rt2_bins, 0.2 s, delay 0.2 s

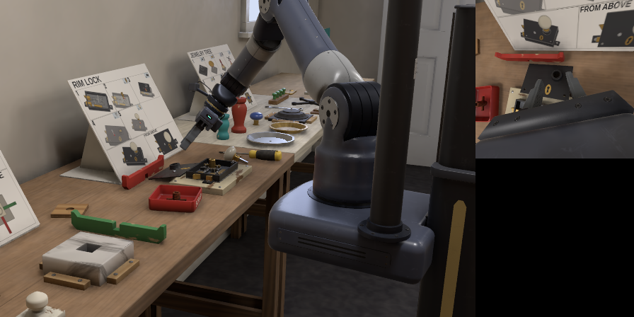R 626 -241 842, 49 38 -78, 53 -85 -8, 46. Base. Camera -315 1121 1266, 47 -84 -27, -87 -50 2

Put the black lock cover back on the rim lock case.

0 136 135 109 128 128 128 147 128 128 128
